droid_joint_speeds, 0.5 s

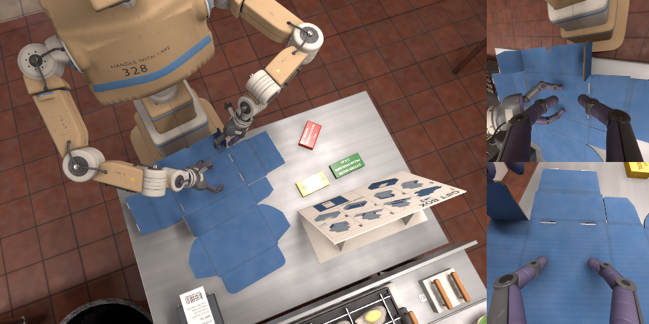R joints 65 11 -78 69 -58 -3 137, 421 20 838, 1 59 -81, 100 0 1, 63, tips 0 -40 146, 0 40 147. L joints 82 31 -82 107 -71 0 75, 362 92 930, 0 -42 -91, 0 91 -42, 30, tips 0 24 146, 0 -23 146. Torso joints 517. Base. Camera 777 -81 2081, -27 16 -95, 48 88 1

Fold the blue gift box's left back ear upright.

[0.00, 0.00, 0.00, 0.00, 0.00, 0.00, 0.00, 0.36, 0.000, -0.002, 0.000, 0.000, 0.003, 0.000, 0.03, -0.12, -0.18, -1.13, 0.08, 0.36, -0.94, 0.76, 0.000, 0.000, 0.000, 0.000, 0.000, 0.000, 0.000, 0.000, 0.000, 0.000]
